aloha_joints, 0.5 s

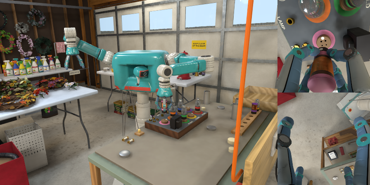R joints 116 76 -89 97 -61 98 134, 438 -310 364, 0 0 -100, 0 100 0, 126, tips 0 -73 123, 72 0 123, 0 72 123, -72 0 123. L joints 73 69 -67 101 -88 87 151, 471 319 142, 0 0 -100, -24 97 0, 23, tips 0 16 122, 19 0 122, 0 -21 122, -18 0 122. Torso joints 428. Base. Camera 1529 613 546, -89 -38 -27, -38 92 -4
[1.267, 1.202, -1.167, 1.768, -1.544, 1.524, 2.640, 0.19, 0.000, 0.016, 0.122, 0.019, 0.000, 0.122, 0.000, -0.021, 0.122, -0.018, 0.000, 0.122, 2.030, 1.327, -1.556, 1.685, -1.066, 1.714, 2.341, 1.00, 0.000, -0.073, 0.123, 0.072, 0.000, 0.123, 0.000, 0.072, 0.123, -0.072, 0.000, 0.123, 0.428, 0.000, 0.000, 0.000]

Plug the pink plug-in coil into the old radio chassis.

[1.222, 1.177, -1.188, 1.760, -1.592, 1.471, 2.644, 0.07, 0.000, -0.015, 0.097, -0.024, -0.002, 0.081, 0.000, 0.023, 0.080, 0.025, -0.002, 0.081, 2.030, 1.326, -1.557, 1.684, -1.066, 1.714, 2.340, 1.00, 0.000, -0.073, 0.123, 0.072, 0.000, 0.123, 0.000, 0.072, 0.123, -0.072, 0.000, 0.123, 0.428, 0.000, 0.000, 0.000]
